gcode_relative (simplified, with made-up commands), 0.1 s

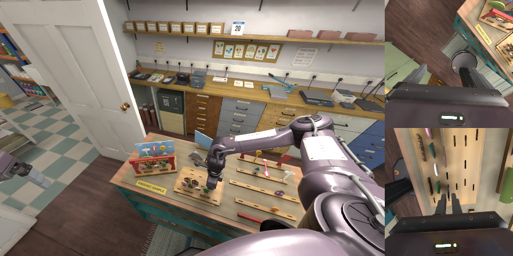R 378 -239 89, 0 0 -100, 77 -64 0, 12. L 418 344 431, 0 0 -100, -1 -100 0, 110. Base. Head -22 42. Camera 120 -19 776, 69 -29 -67, -38 -93 1

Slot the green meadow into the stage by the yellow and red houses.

T1 G91 G1 X6.5 Y-4.9 Z5.9
